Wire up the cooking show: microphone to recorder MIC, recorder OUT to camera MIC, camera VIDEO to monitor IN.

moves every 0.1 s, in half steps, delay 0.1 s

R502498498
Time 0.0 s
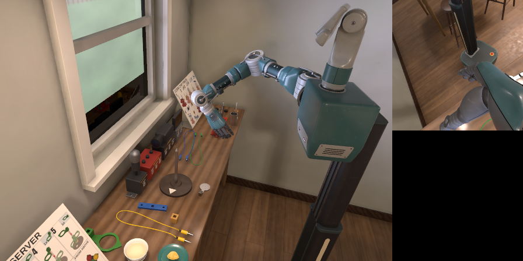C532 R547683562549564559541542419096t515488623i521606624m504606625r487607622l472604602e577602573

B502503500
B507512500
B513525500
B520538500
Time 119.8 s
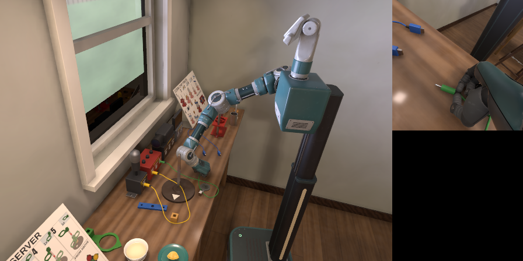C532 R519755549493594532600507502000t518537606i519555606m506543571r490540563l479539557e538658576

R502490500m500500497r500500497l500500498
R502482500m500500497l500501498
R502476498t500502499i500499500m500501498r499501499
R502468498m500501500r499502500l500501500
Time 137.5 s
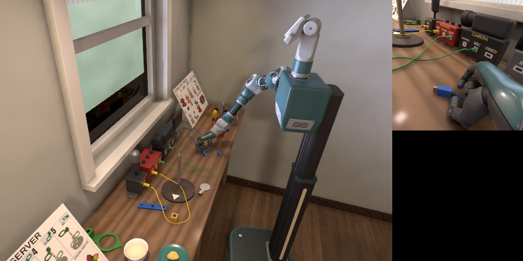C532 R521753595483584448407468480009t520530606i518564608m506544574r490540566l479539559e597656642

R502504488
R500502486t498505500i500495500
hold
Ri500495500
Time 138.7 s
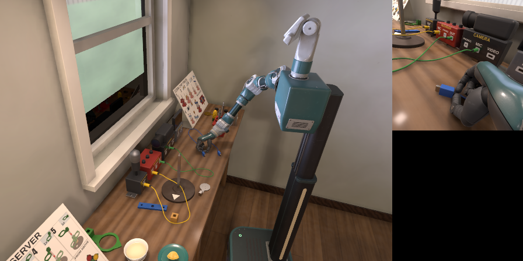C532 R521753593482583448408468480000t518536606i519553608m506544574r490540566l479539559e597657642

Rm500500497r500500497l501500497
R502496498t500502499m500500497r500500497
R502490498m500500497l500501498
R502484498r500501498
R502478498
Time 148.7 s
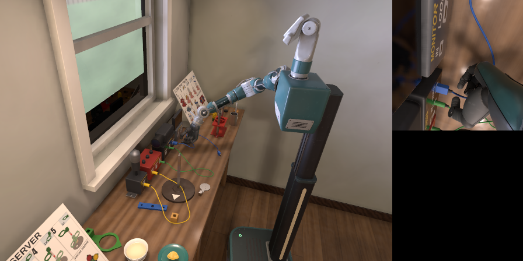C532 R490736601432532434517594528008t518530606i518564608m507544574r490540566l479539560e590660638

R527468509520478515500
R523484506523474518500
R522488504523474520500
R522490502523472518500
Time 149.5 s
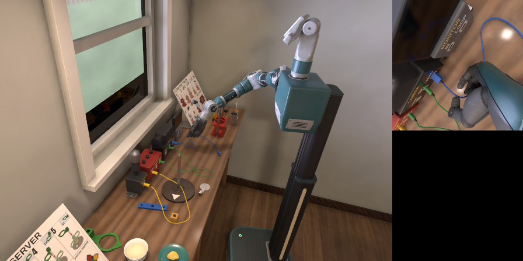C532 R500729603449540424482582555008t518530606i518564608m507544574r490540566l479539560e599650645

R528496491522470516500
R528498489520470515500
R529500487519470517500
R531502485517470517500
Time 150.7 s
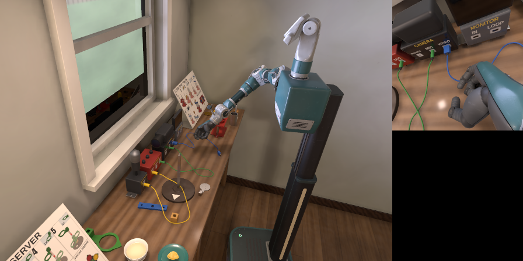C532 R518733596481558421423541549008t518530606i518564608m507544574r490540566l479539560e606644648

R533508485517472521500
R535510486518472523500
R537510488518474523500
R536510492518474523500
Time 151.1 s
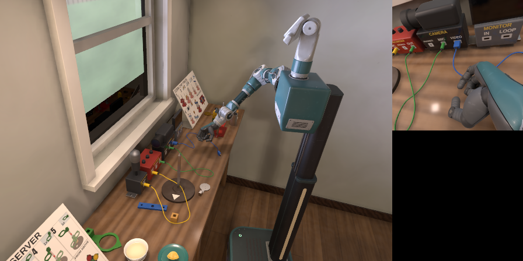C532 R524735595487566426409523536008t518530606i518564608m507544574r490540566l479539560e608644649

R534510493518476523500
R533510497518476525500
R535510498520476526500
R534508502520476526500
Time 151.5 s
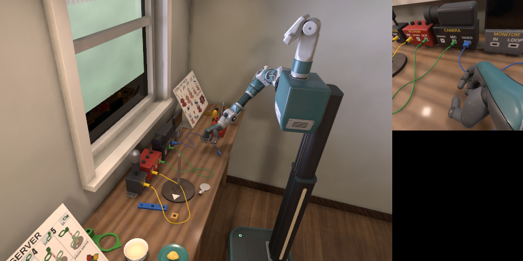C532 R531738595488573432402504521008t518530606i518564608m507544574r490540566l479539560e612645648

R536508504520478526500e527504498
R535508508520480528500
R535508508520480528500
R531506509520482526500
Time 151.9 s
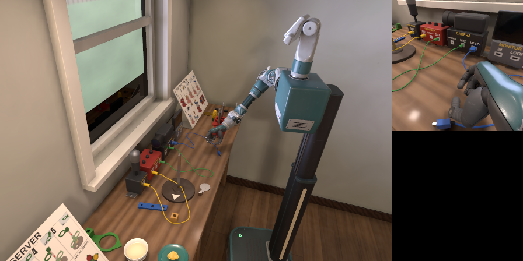C532 R538740597484579441402484505008t518530606i518564608m507544574r490540566l479539560e617646648

R527506509518484523500
R523506506515486519500
R520504503512490514500
R512502502507494507500
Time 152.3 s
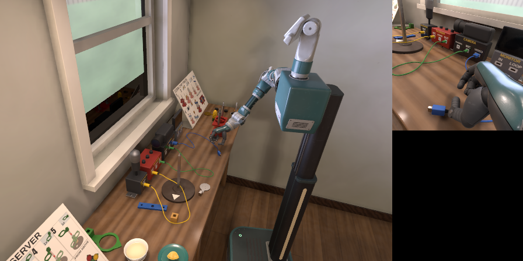C532 R542741599478583449405469491008t518530606i518564608m507544574r490540566l479539560e621645648

hold
hold
hold
R504514490
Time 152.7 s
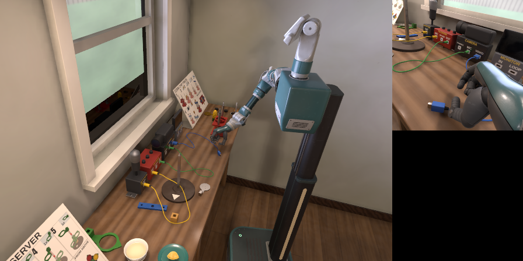C532 R543742600477584450406468489008t518530606i518564608m507544574r490540566l479539560e621645648

R505530485500498500500
R507540483
R504536487
R504530490
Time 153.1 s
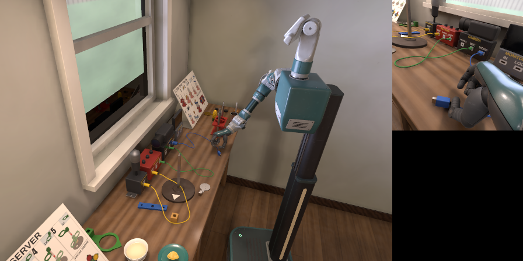C532 R544748598477583450406468489008t518530606i518564608m507544574r490540566l479539560e621650646

R503524494
R502520498
R501518496
R500512498
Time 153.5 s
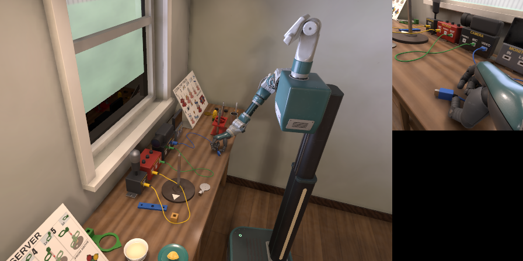C532 R544753597477583450406468488008t518530606i518564608m507544574r490540566l479539560e621655644

hold
Rt499499500
hold
R503504496500500502500t498498501
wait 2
R501504494t498498501
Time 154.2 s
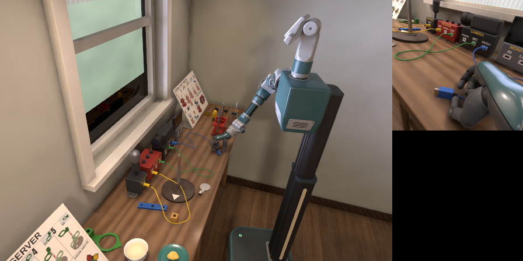C532 R544753597478584450406468488008t519531606i518564608m507544574r490540566l479539560e620655644

R499504492t498501501i500497500
Rt499504500i500495500
hold
Rt500504500i501495500
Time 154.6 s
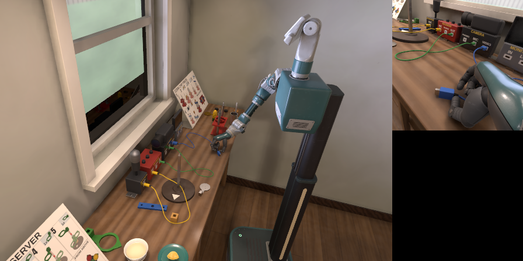C532 R544753596478584450406468488005t518532607i518560608m507544574r490540566l479539560e620655644

Ri500495500
Rt499502500i501495500
Rt499502500i501495500
Rt499499500i500499500
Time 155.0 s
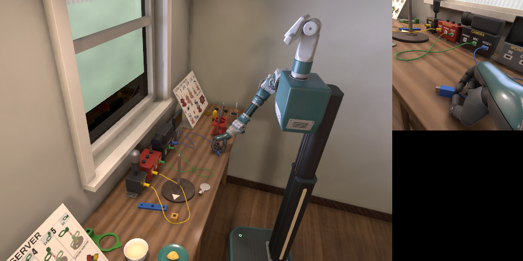C532 R544753596477584450406468488000t518535607i519555608m507544574r490540566l479539560e620656643

Rt499501499i500497499l500500499
Rt500504498i501496498m500500497r500500497l500500497
Rt500504498i501496498
Rm500500497r500500497l501500497
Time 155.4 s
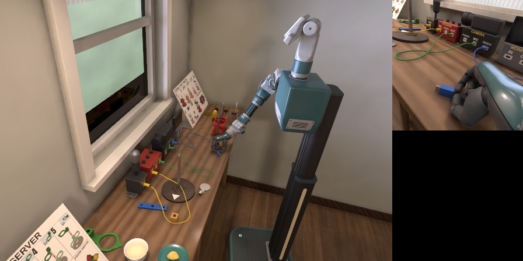C532 R544753596477583450406467488000t518536606i519553608m507544572r490540564l479539558e620656643

R502496498t500502499i500497499m500500497r500500497l501500498
R502492498m500500497l500501498
R500488498r499501498
R501482496t500503499
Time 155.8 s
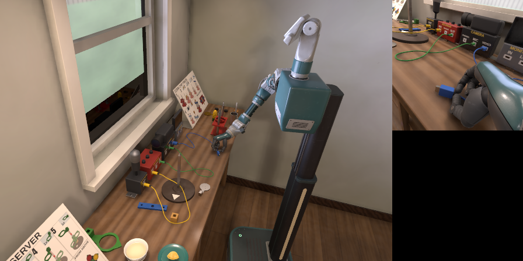C532 R544753596477583450406467488000t518536606i519552608m507544569r491540561l479540555e621656644

R501476496
R500470498
R500468498
R503478496
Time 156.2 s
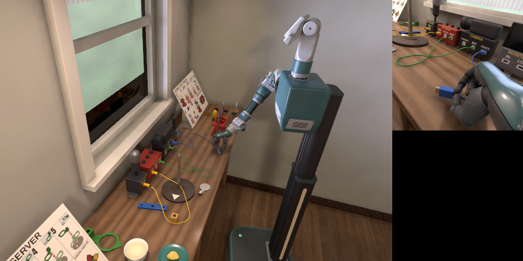C532 R544748596477583450406467488000t518536606i519552608m507544568r490541560l478540555e621652645

hold
hold
hold
R490498500495510495500
R477496504489520490500
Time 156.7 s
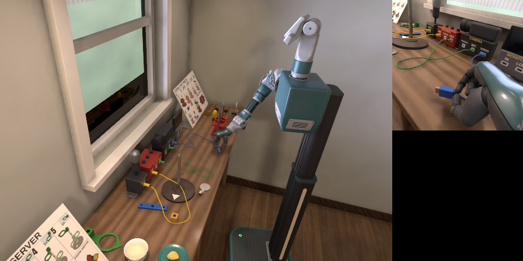C532 R544746596477583450406467488000t518536606i519552608m507544568r490541560l478540555e622650646

R467494505486526487500
R463494506486530487500
R463494504484532485500
R465496504482532485500
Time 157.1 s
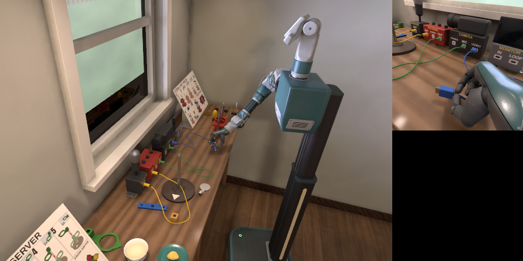C532 R538745597475581447404474506000t518536606i519552608m507544568r490541560l478540555e623653645

R465494504480530485500
R467494503480530485500
R467492501480530485500
R471494501480530485500e551572438
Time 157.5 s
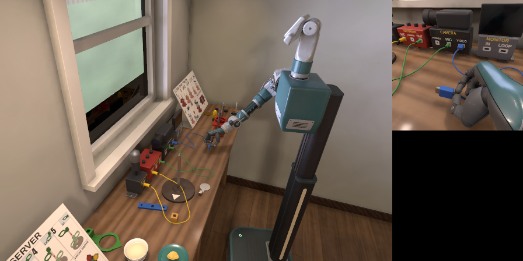C532 R530744599471576442405487530000t518536606i519552608m507544568r490541560l478540555e627660641

R473494504480530485500
R473496506480530485500
R475498506479528482500
R475496506479528482500
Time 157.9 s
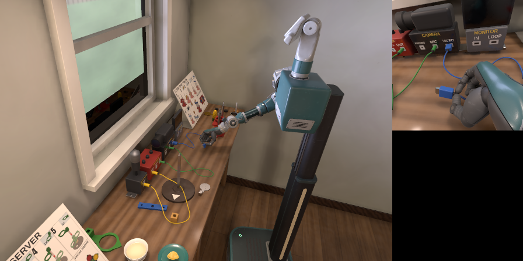C532 R525743599467570437413504549000t518536606i519552608m507544568r490541560l478540555e636675626

R475496506479528482500
R477498504479528482500
R477500504479526482500
R477500506479526482500
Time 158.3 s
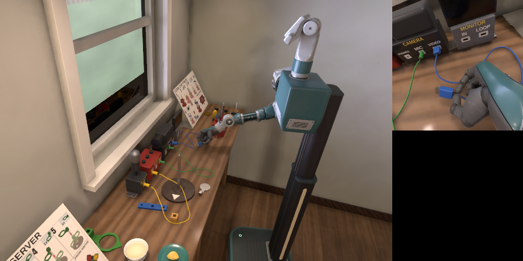C532 R520743600463564433426523563000t518536606i519552608m507544568r490541560l478540555e635684616

R479500507479528482500
R478498509479528482500
R481498507477526482500
R480498509477526482500
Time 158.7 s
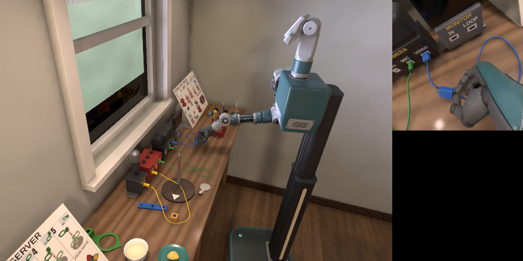C532 R515743601458559431442542570000t518536606i519552608m507544568r490541560l478540555e631689609

R480500511477526482500e469518479
R480500511477526482500
R480500513476526484500
R479500515476526484500
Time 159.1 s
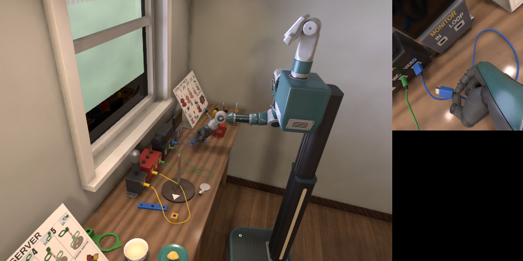C532 R510743604452552429462560570000t518536606i519552608m507544568r490541560l478540555e625693605

R481500517476526484500
R483500517476526484500
R483498519476528484500
R483498519476526484500
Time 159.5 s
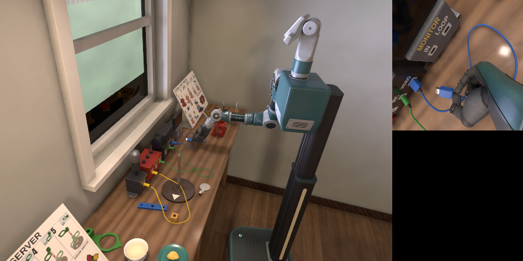C532 R506743607445546431481574564000t518536606i519552608m507544568r490541560l478540555e618694604

R483498519474526485500
R482500521474526485500e462502496
R482498523474524485500e460502495
R484496522474522487500e462498500
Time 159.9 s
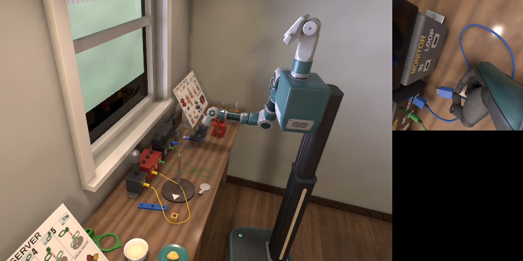C532 R502743612437540434501586551000t518536606i519552608m507544568r490541560l478540555e611695603

R486496520478522488500
R489498516481518491500
R492498513485514491500
R495498507489510494500
